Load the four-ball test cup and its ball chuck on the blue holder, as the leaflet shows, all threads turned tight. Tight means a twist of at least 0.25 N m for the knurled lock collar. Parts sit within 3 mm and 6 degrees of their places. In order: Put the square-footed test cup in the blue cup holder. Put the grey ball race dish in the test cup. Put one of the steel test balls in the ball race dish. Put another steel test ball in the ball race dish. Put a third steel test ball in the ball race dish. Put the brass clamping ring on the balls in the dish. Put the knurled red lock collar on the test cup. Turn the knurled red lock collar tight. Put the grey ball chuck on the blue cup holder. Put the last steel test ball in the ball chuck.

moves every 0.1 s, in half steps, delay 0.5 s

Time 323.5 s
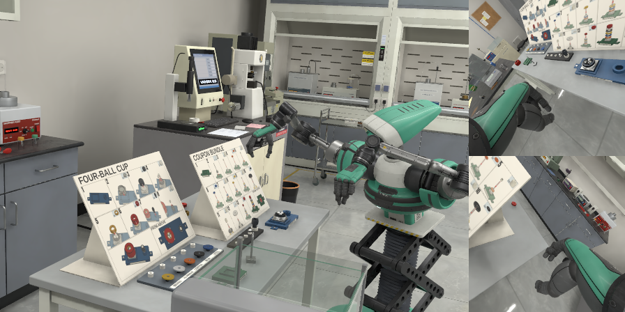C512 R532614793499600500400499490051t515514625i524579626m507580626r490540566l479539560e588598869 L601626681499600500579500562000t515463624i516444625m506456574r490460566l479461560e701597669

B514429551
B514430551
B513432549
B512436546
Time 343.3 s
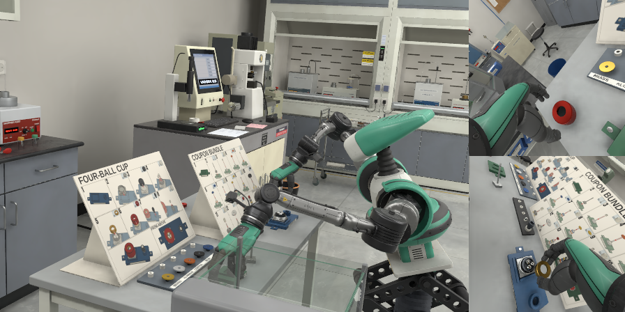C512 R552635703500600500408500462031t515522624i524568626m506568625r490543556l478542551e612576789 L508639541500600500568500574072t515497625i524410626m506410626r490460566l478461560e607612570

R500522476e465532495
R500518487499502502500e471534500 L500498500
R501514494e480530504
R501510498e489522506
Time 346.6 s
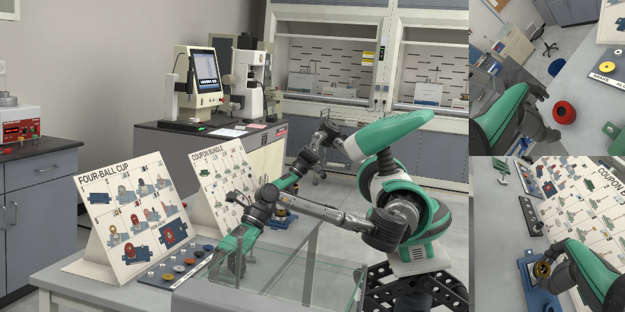C512 R552644696500600500408500461031t515522624i524568626m506568625r490543556l478542551e603585787 L508639541500600500568500574072t515497625i524410626m506410626r490460566l478461560e607612570

Rt500502500i500499500m500499500
Rt500499500i500501500m500501500
Rt500499500i500502500m499502500
Rt500499500i500502500m500502500
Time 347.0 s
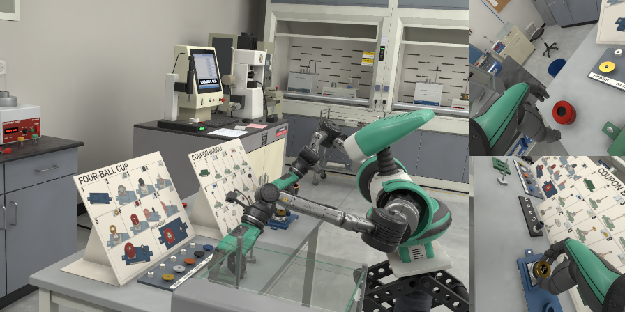C512 R552644696500600500408500461031t515522624i524568626m506568625r490543556l478542551e603585787 L508639541500600500568500574072t515497625i524410626m506410626r490460566l478461560e607612570

Rt500498500i500503500m500503500
Rt500494500i500508500m500507500r500499502l500499501
Rt500493500i500509500m500509500r500500504l501497503
Rt500496500r500499504l500498504
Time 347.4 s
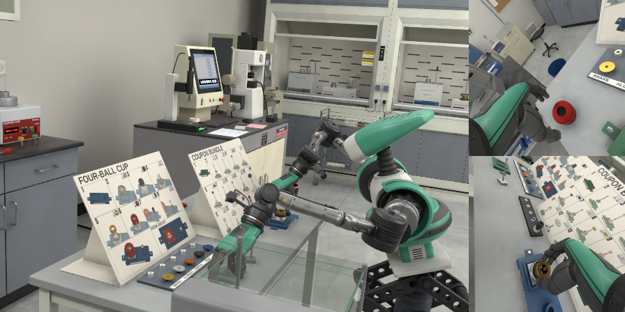C512 R552644696500600500408500461033t515520625i524569626m506568626r490543556l478542551e603585787 L508639541500600500568500574072t515497625i524410626m506410626r490460566l478461560e607612570

Rr500497504l500500505
Rr500498504l500499505
Rt500501500r500499505l501499504
Rl501499503
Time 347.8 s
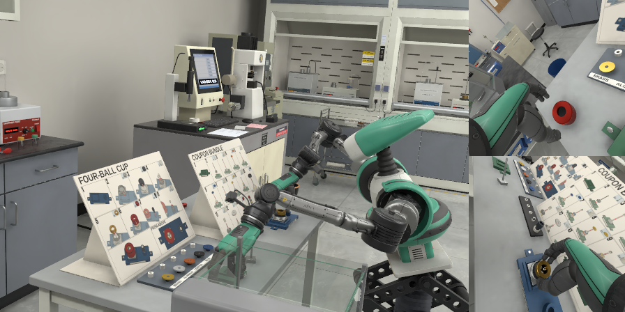C512 R552644696500600500408500461040t515518625i524573626m506573625r490543556l478542551e603585787 L508639541500600500568500574072t515497625i524410626m506410626r490460566l478461560e607612570

hold
R500494500r500500501
R500480500
R502466505500502500500
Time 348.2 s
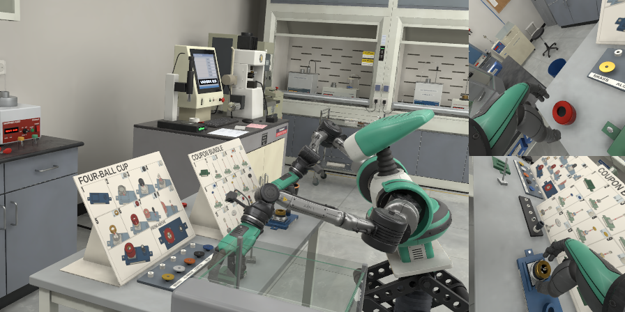C512 R552644696500600500408500461051t515514625i524580626m506579626r490540562l478540557e603585787 L508639541500600500568500574072t515497625i524410626m506410626r490460566l478461560e607612570

R504454520498510499500
R505448540498518499500
R508450568500526500500e542494537
R512458587500530500500e550502548
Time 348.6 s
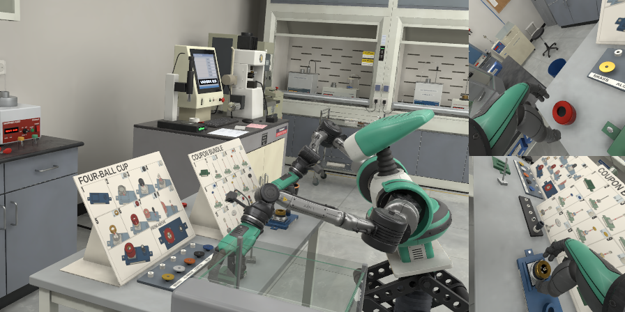C512 R552643696500600500408500461050t515514625i524580626m506579626r490540565l479539560e603585787 L508639541500600500568500574072t515497625i524410626m506410626r490460566l478461560e607612570

R511466598501532498500e555508552
R512472601501532498500e557512549
R512476601503532499500e556518546
R511476600502532501500
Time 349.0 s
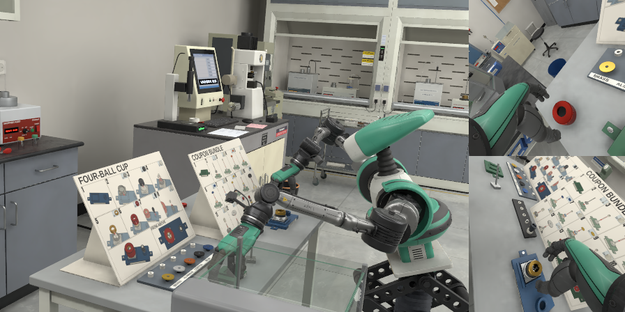C512 R552635700500600500405500468050t515514625i524580626m506579626r490540566l479539560e607582789 L508639541500600500568500574072t515497625i524410626m506410626r490460566l478461560e607612570

R510476602500534500500
R512476603501534498500
R513476603501532498500
R512476601503532499500 L499502502
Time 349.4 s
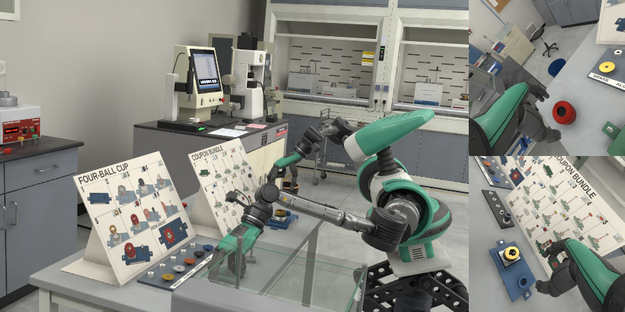C512 R554627719500600499401500489050t515514625i524580626m506580626r490540566l479539560e618583799 L508639541500600500568500574072t515497625i524410626m506410626r490460566l478461560e607612570

R512476601503532499500e537530524 L493510506
R510476597503532499500e531528519 L487514509
R508480586501528498500e526524515 L485516508
R507486570501522498500 L488516507
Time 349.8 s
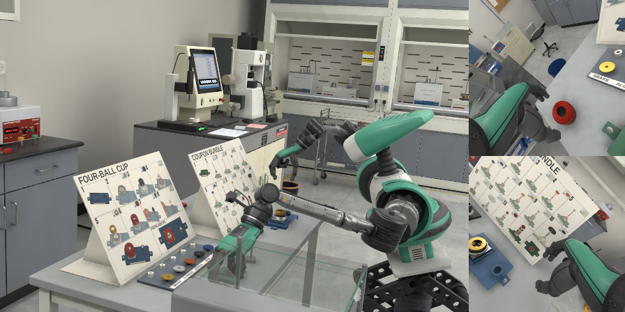C512 R557622740500600499401500513050t515514625i524580626m506580626r490540566l479539560e630588807 L508639541500600500568500574072t515497625i524410626m506410626r490460566l478461560e607612570

R505488551502516501500 L491510505
R504490535502510501500 L496508503
R503494521 L499512502
R503496512 L500520500
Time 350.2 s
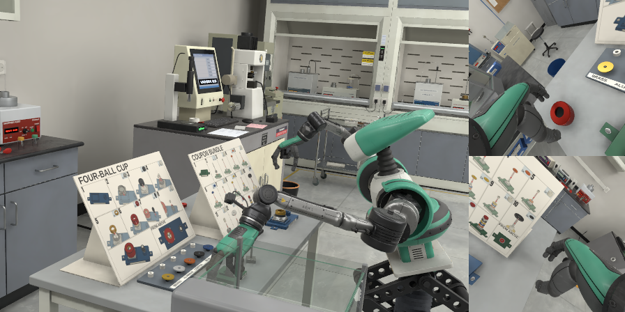C512 R559617760500600499406500535050t515514625i524580626m506580626r490540566l479539560e638594813 L507640542500600500568500574072t515497625i524410626m506410626r490460566l478461560e606612570

R501498507 L500522500
L500522500
L502522501
L503520499
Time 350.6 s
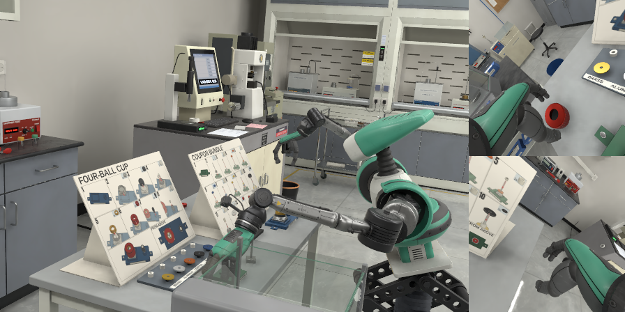C512 R560615772500600500411500546050t515514625i524580626m506580626r490540566l479539560e642597814 L505643543500600500568500574072t515497625i524410626m506410626r490460566l478461560e604612571

L501514498
L500508500
hold
hold
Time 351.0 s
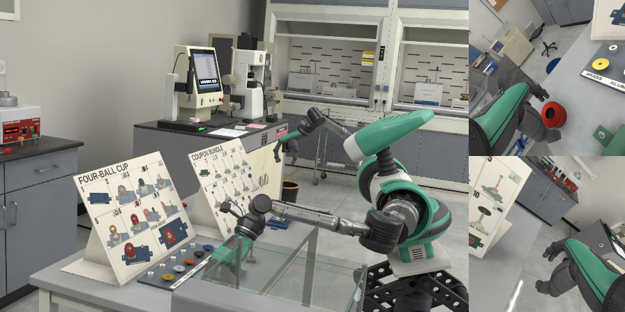C512 R560614774500600500411500546050t515514625i524580626m506580626r490540566l479539560e643598815 L504647543500600500568500574072t515497625i524410626m506410626r490460566l478461560e605614571

L500500500
hold
hold
Lt500502500m500501500
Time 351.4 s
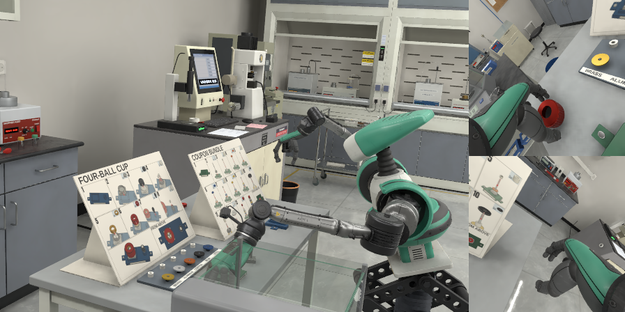C512 R560614774500600500411500546050t515514625i524580626m506580626r490540566l479539560e643598815 L505651543500600500568500574072t515497625i524410626m506410626r490460566l478461560e606615570

Lt500498500i500504500m500505500
hold
Li500504500m500505500
Lt500498500i500505500m500505500
Lt500498500m500505500
Li500505500m500505500
Lt500498500i500505500m500505500
Lt500497500i500505500m500505500
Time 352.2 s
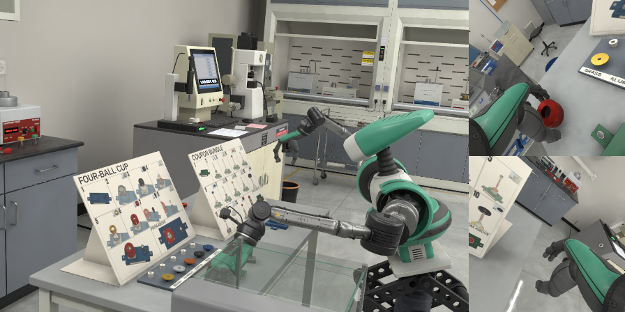C512 R560614774500600500411500546050t515514625i524580626m506580626r490540566l479539560e643598815 L504651543500600500568500574068t515496625i523413626m506414626r490460566l478461560e606615570

Li500505500m500505500
Lt500497500i500505500m500506500
Lt500499500i500501500m500502500
Lt500486499i500506499m500506498r500500498l501500498
